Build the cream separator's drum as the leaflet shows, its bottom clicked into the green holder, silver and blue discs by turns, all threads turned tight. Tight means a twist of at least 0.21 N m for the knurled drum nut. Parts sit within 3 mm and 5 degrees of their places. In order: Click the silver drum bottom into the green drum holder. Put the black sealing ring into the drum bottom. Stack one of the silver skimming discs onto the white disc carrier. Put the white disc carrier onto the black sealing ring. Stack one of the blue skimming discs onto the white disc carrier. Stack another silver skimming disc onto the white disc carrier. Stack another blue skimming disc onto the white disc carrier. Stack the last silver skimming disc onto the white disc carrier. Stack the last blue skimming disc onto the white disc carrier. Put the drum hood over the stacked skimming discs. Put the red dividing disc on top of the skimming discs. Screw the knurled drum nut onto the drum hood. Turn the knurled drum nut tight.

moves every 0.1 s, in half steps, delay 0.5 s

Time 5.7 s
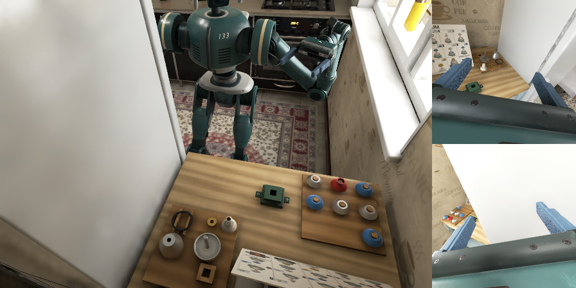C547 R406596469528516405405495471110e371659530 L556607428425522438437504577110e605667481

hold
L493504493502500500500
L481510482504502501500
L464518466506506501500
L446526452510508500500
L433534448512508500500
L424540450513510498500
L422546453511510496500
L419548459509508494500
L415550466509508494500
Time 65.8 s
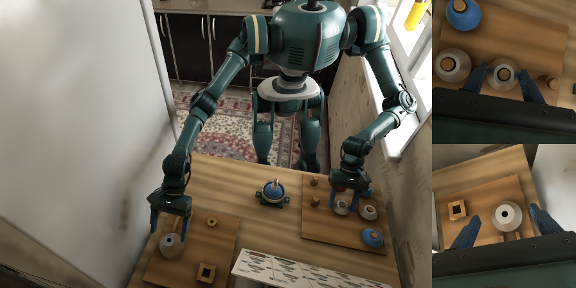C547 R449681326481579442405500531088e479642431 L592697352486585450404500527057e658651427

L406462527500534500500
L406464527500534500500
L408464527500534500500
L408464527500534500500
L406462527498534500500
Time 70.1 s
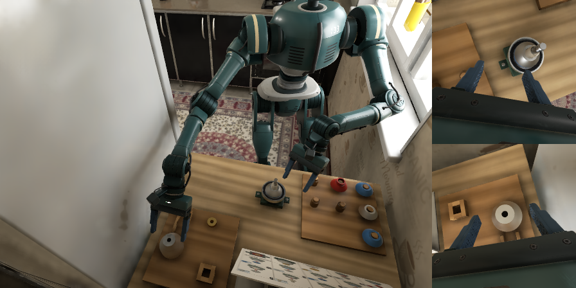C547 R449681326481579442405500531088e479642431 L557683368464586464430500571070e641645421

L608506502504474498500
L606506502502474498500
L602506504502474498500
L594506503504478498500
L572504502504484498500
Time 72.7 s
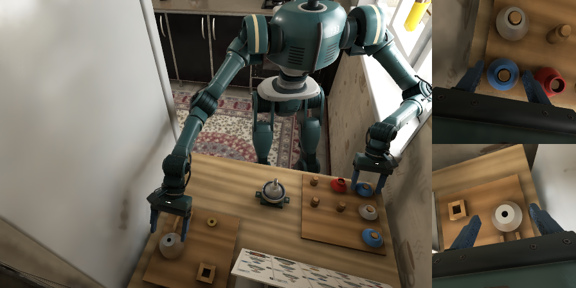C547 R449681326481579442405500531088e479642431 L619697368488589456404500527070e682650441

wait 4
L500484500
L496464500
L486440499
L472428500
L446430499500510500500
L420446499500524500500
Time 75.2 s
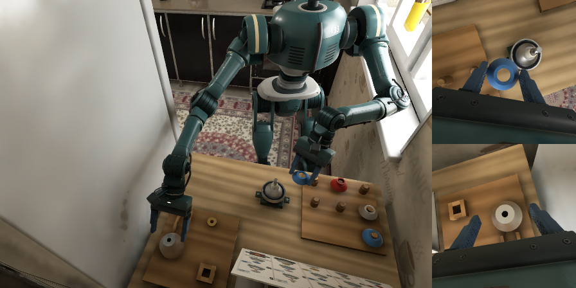C547 R449681326481579442405500531088e479642431 L554674368467589468431500573057e641639419

hold
hold
hold
L500516500
L500534500500502502500
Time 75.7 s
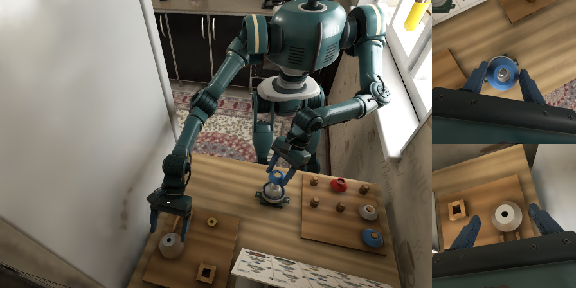C547 R449681326481579442405500531088e479642431 L536672368462589473443501582057e623633418

L500550498
L502558498e497532512
L500552500
R500500500 L500540502
L500532500
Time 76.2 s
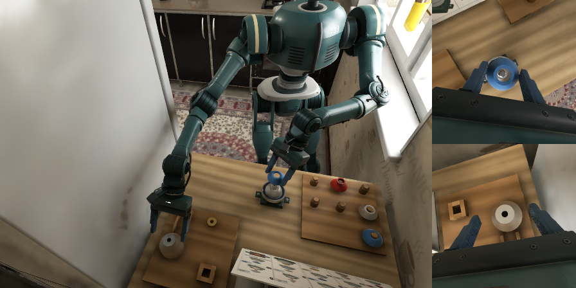C547 R449681326481579442405500531088e479642431 L536674368462589473443501583057e622633419

L500528500
L500518500
L500508500500500500513
L500502500
hold
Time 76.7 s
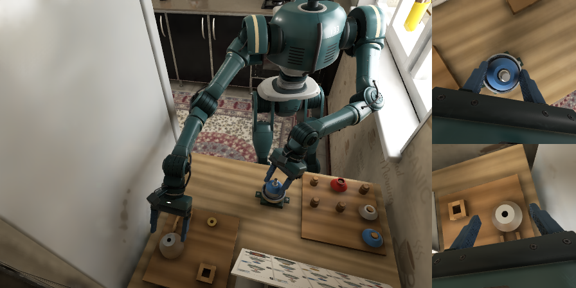C547 R449681326481579442405500531088e479642431 L536687368461588473444500583057e622640421

hold
hold
hold
hold
hold
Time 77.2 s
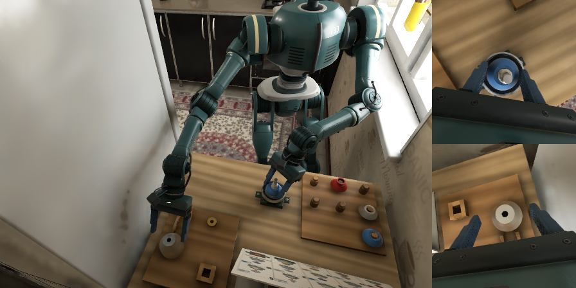C547 R449681326481579442405500531088e479642431 L536690368461588473444500583057e621642422

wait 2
L504482502
L512464507500498500500
L531450512498496500500
L553448513500490500500
L570464500500480500500
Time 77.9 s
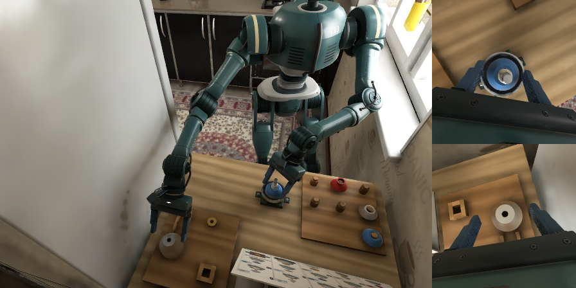C547 R449682326481579442405500531088e479642431 L536690368461588473444500583070e621642422

L575486486498468500500
L577502476498462500500
L578508472498462502500
L576510472498462502500
L578510472500462502500e537516510
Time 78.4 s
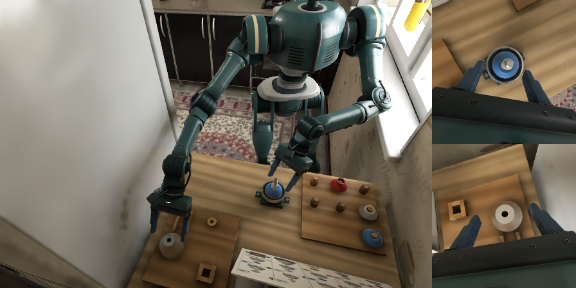C547 R449682326481579442405500531088e479642431 L543681370462588471441501581070e630640420

L578508472500462500500
L578508472498462500500
L578508472498462500500
L576510474498462500500
L578508474498462500500
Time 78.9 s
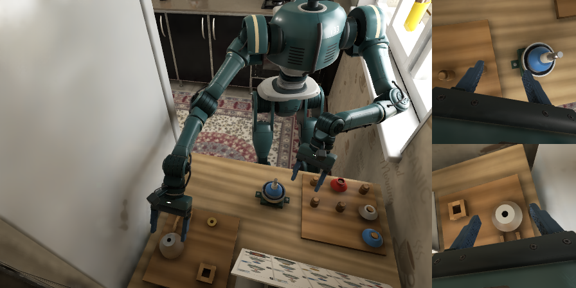C547 R449681326481579442405500531088e479642431 L563680364473587459418501557070e644643421

L578508474498462502500
L578508474498462502500
L576510476498462500500
L573508478498464500500
L569508480498466500500e522486499
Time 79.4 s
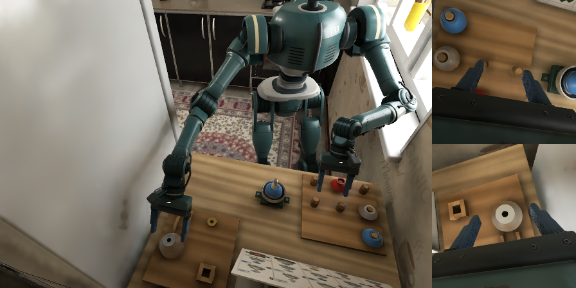C547 R449681326481579442405500531088e479642431 L584682357489587451403501525070e653645423

L553506483498474500500e518482497
L535502488498484500500
L518502495500492500500
L506500498500496500500
hold
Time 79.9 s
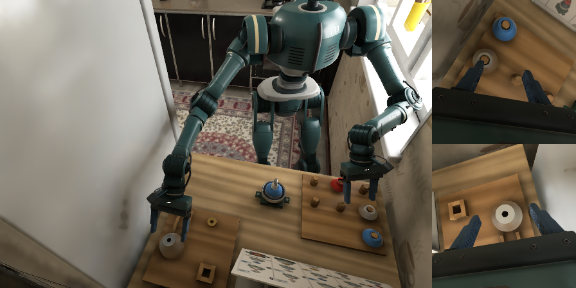C547 R449682326481579442405500531088e479642431 L605685350506586449401500489070e660646425

hold
L500512498
L500526494
L502540492
L502544492
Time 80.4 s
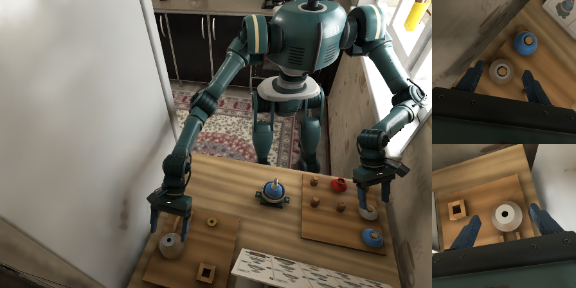C547 R449681326481579442405500531088e479642431 L614686348513585450403500475070e662644425

L502540496
L500530500e500502500
L498516502e504492496
L500506500e504490496
hold
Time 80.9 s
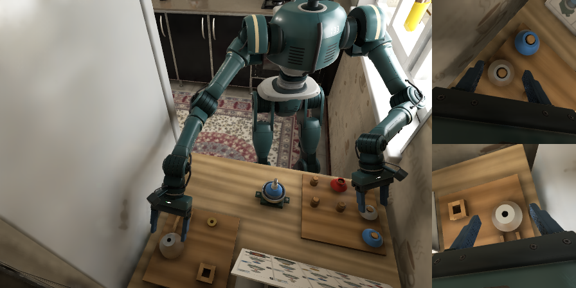C547 R449682326481579442405500531088e479642431 L614691346513585449403500475070e661646426

hold
hold
L500500500500500500483
hold
hold
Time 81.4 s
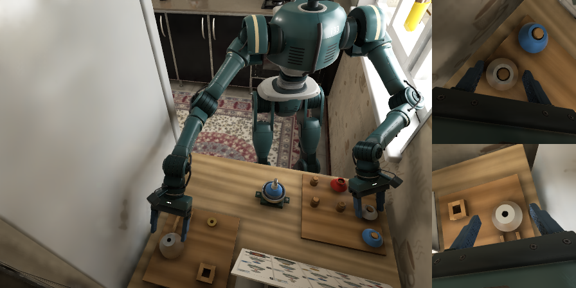C547 R449681326481579442405500531088e479642431 L614697346513585449403500475070e661646425

hold
hold
hold
L500500500500500500494
hold
hold
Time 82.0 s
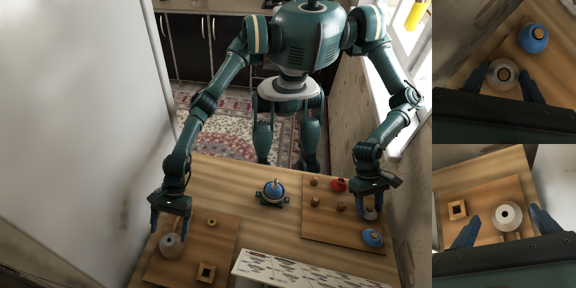C547 R449681326481579442405500531088e479642431 L614697346513585449403500475057e661646425

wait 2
L500482500
L494462502500502500500
L476450505500510500500
L457452510500520500500
L435460516500530500500
L423470520500536500500
L419476519500538500500
L419478519500538500500
L417478521500538500500
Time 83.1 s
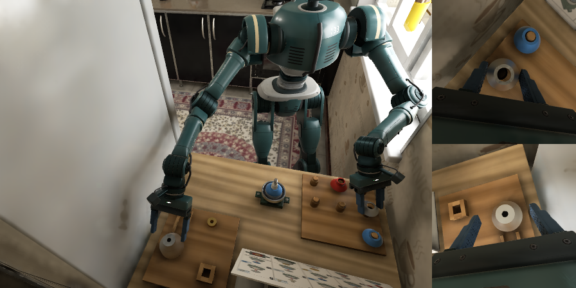C547 R449681326481579442405500531088e479642431 L612691347512585449402500478057e661643424

L419476523500536500500
L419476523500538500500
L419478523500538500500
L419478521500536500500
L419476521500538500500
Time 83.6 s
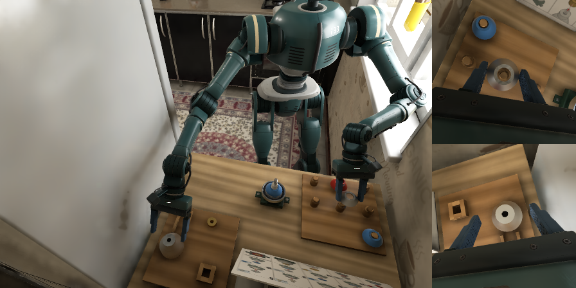C547 R449682326481579442405500531088e479642431 L592682351495585448401500510057e657640422

L421476523500538500500
L419476523500536502500
L418476525500536500500
L418476525500538500500
L423484524500536500500
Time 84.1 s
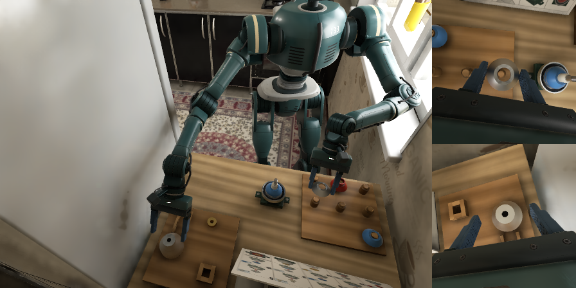C547 R449681326481579442405500531088e479642431 L570676358477585452410500544057e648637419

L433496520500532500500
L453510515500522502500
L471518508
L488514503500502500500
hold
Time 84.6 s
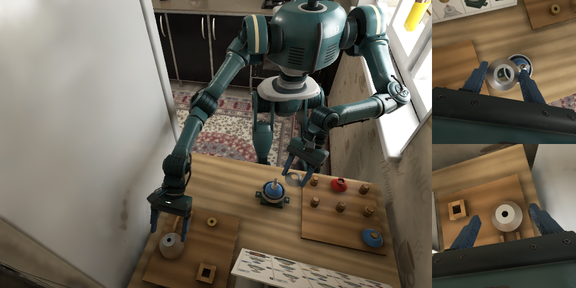C547 R449681326481579442405500531088e479642431 L548670364462585463431500572057e636633416

hold
hold
L500514500
L500532500
L500548500
